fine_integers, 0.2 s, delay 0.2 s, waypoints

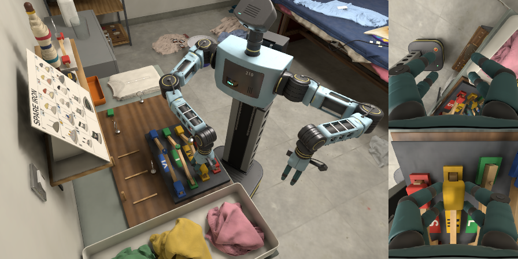R 466 40 96, -1 -1 -100, 88 -48 0, 27, tips 19 -21 130, 19 23 131, -19 22 131, -19 -21 131. L 359 380 229, 0 0 -100, 100 0 0, 54, tips 18 35 131, 19 -35 131, -19 -34 131, -19 35 131. Base. Camera 1030 374 1091, -55 -38 -75, -58 81 2
46647,4001,9574,27009,15984,-140,2710,1863,-2072,12963,1857,2258,13067,-1857,2227,13062,-1857,-2109,13057,35915,37996,22903,-22257,-22156,52,5408,1836,3533,13113,1857,-3495,13082,-1857,-3444,13076,-1857,3501,13099,0,0,0

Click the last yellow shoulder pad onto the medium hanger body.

46662,4147,8192,27107,15902,-29,1257,1863,323,11872,1857,-1627,10878,-1857,-1659,10864,-1857,1596,10957,35910,37942,22924,-22351,-22145,5,5450,1838,3533,13115,1857,-3660,13088,-1857,-3466,13079,-1857,3479,13038,0,-16,0
